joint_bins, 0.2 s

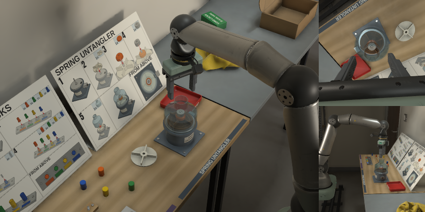R joints -6 13 -19 86 4 81 12, 515 -74 207, 0 0 -100, 42 91 0, 66. Torso joints 354. Camera -45 836 1125, 42 -60 -68, -82 -58 0

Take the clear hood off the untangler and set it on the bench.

128 129 128 136 128 119 128 154 128
